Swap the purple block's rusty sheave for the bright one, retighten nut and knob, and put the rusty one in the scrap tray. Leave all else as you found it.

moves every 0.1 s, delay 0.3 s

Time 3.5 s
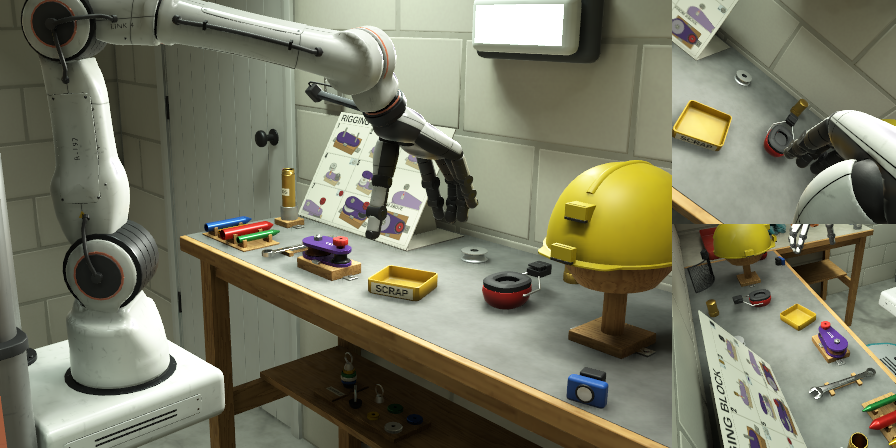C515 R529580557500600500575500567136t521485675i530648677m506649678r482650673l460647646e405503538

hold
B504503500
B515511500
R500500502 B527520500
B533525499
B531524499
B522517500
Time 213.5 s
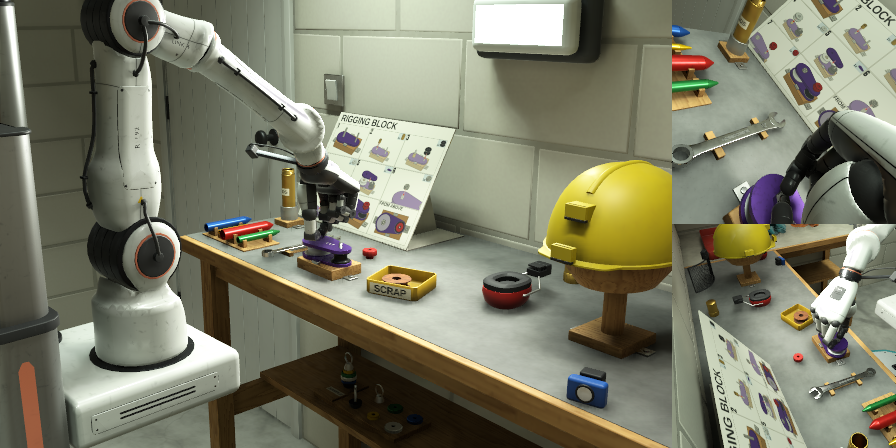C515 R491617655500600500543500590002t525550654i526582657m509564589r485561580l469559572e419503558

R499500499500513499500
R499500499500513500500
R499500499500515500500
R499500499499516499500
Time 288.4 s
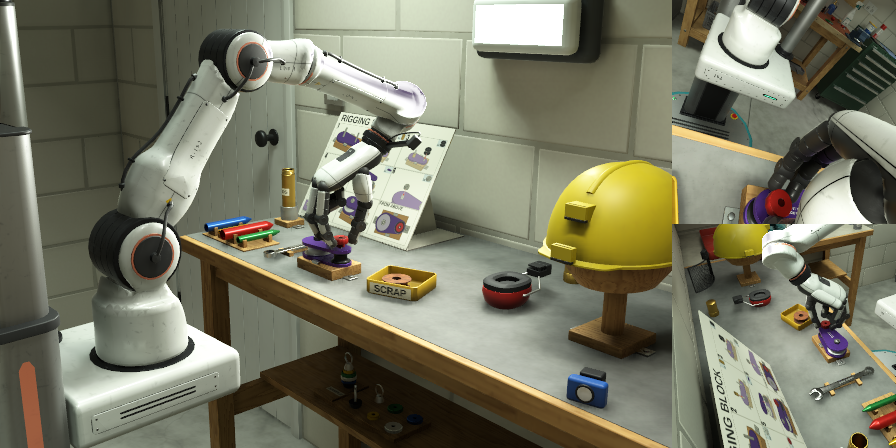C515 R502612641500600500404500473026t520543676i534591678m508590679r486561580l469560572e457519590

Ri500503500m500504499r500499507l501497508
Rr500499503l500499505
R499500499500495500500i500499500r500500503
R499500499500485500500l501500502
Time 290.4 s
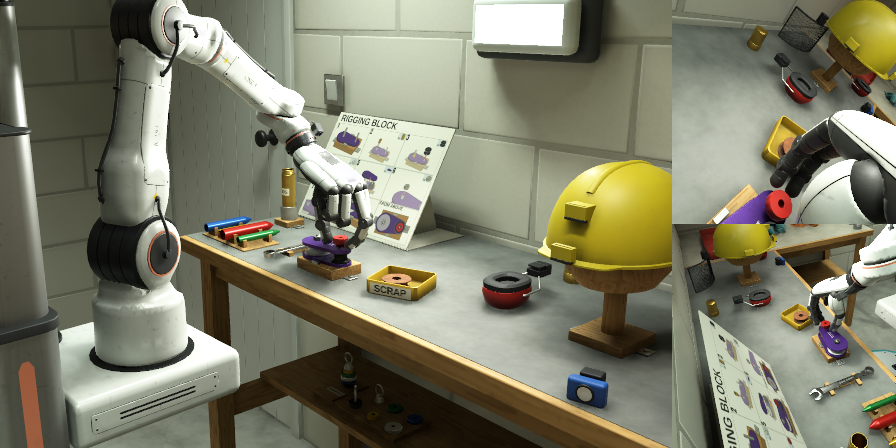C515 R502612641499600499589500454040t521536676i533597678m508597677r486557594l470555585e426505572

R499498499502466499500
R500498499502470500500
R500499499502475500500
R500499499502479500500
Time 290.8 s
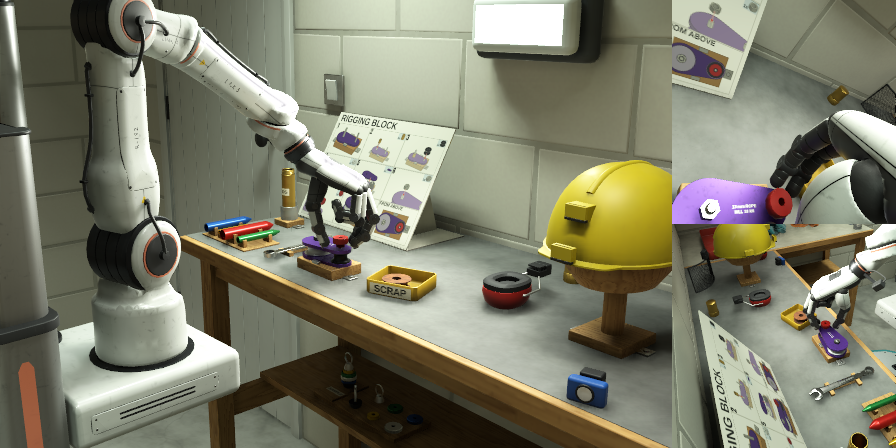C515 R501612640500600498599501517040t521536676i533597678m508597677r486557594l470555585e417503555

R500499499501481500500
R501498498501482500500
R501498499502484500500
R501499499502484500500
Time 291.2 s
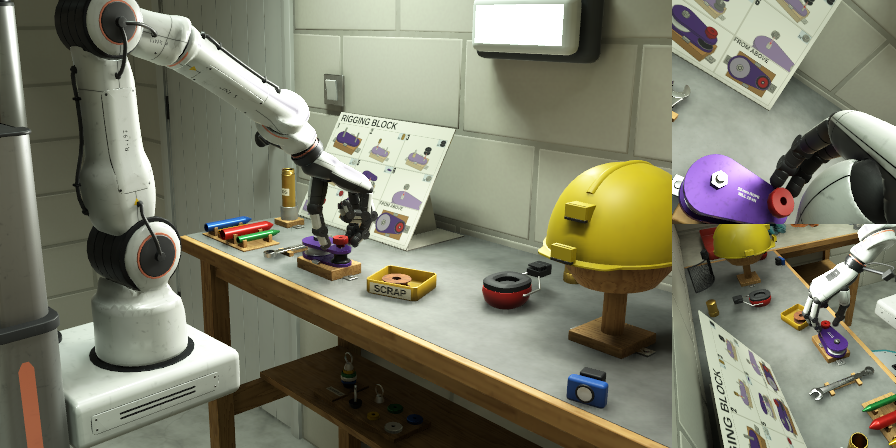C515 R501612640500600498585501552040t521536676i533597678m508597677r486557594l470555585e412503550

R501499499501484500500
R501499499501484500500
R500499500501484501500
R500499500501483501500
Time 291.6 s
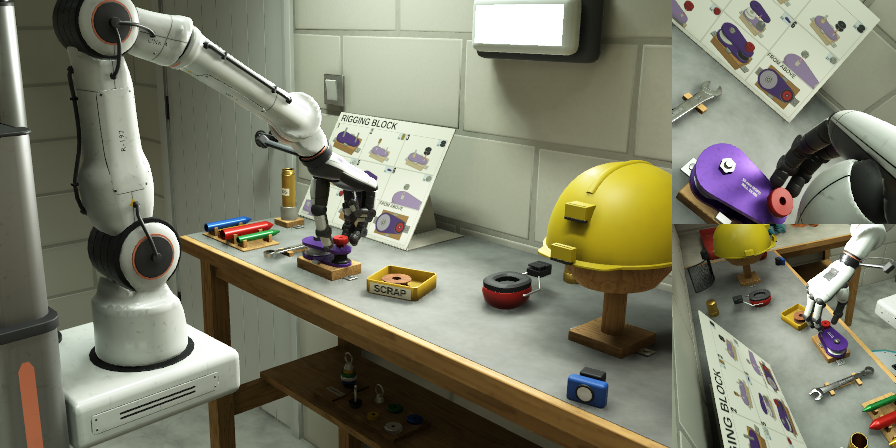C515 R501612640501600499572500569040t521536676i533597678m508597677r486557594l470555585e411503551

R501499499501480501500
R501500499501478501500
R501500500501476500500
R500499500500472501500
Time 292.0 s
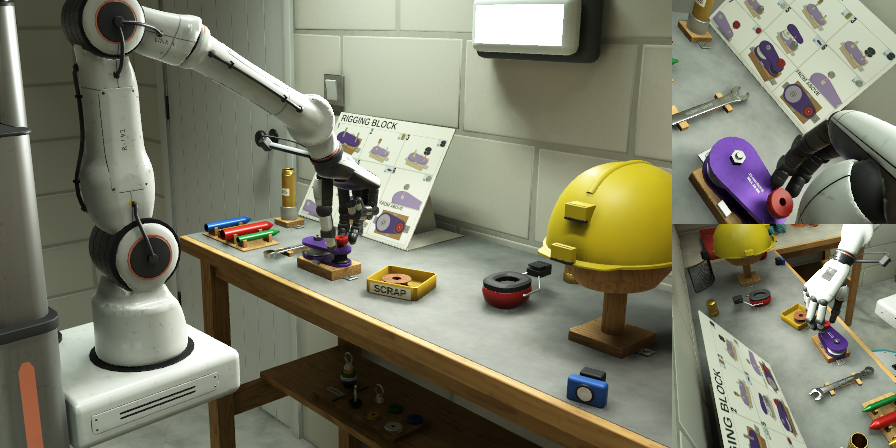C515 R501611640501600499552500585040t521536676i533597678m508597677r486557594l470555585e413503553

R500499499500468501500
R501500499500463501500
R501500500500458502500
R502500500500452502500
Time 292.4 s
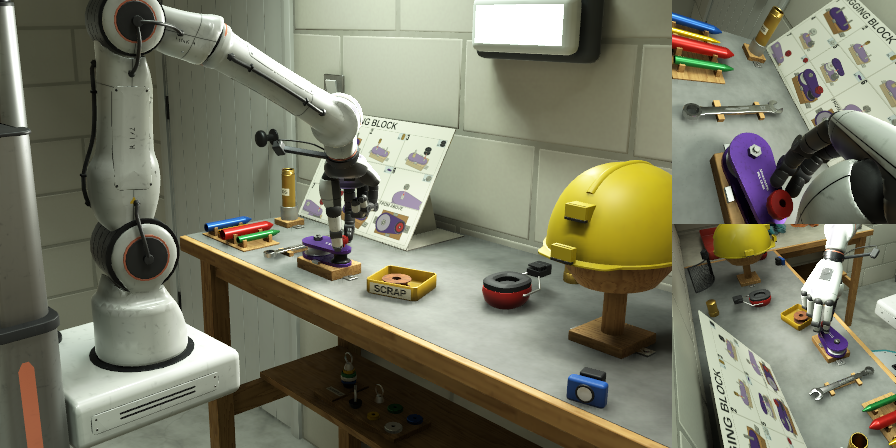C515 R502611640502600499510501599040t521536676i533597678m508597677r486557594l470555585e420503558

R502501500499451502500
R501501499499454502500
R500500500498463502500
R500500499498475502500
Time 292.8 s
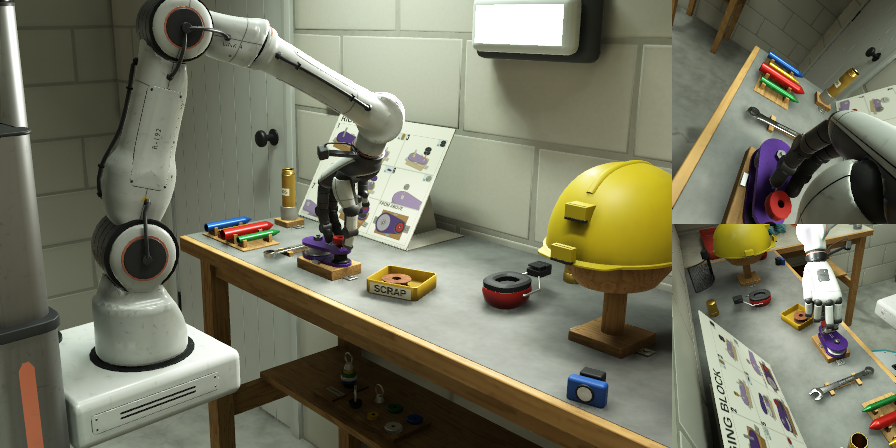C515 R502611640503600501455500589040t521536676i533597678m508597677r486557594l470555585e437505567

R500500499498487502500
hold
hold
Rt500503500i500496500m501497500
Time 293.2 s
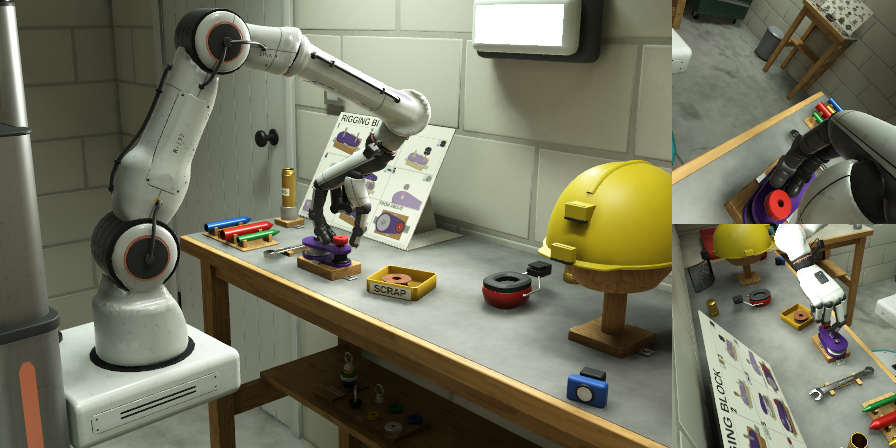C515 R502612640501600501413500550040t521536676i533597678m508597677r486557594l470555585e450511576

Rt500509500i500491500m501491500
Rt500511500i500490500m500489500
Rt500503500i500499500m500499500l500500499
Rt501506498i499497499m499499499r500500497l500501497
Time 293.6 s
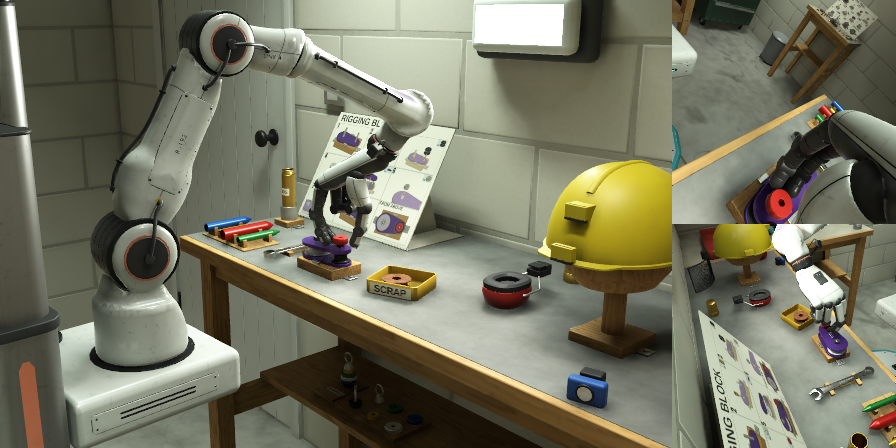C515 R502612640500600500413500549036t521538676i534594678m509595677r486557594l470555585e451512577

Rt501513495i499494497m499496497r500500496l501500496
Rt502515495i499492497m500493497r500500496l501501496
Rt501515496i499491498m500493498r500500496l501501496
Ri499491498r500500496l501501496
